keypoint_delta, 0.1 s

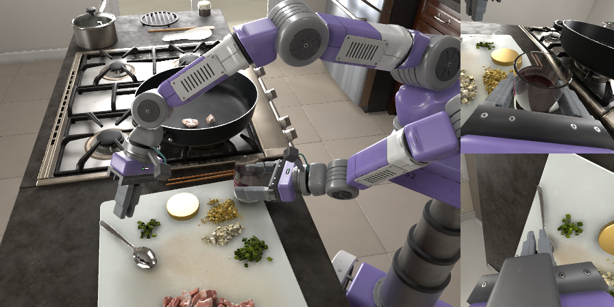R -224 598 539, -33 87 -38, 58 50 64, 9. L 32 638 667, -91 29 31, 32 0 95, 75. Camera 691, -1 64 77, 100 1 0

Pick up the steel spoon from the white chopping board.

R504511500491494495502506512 L500500500497500491503500509
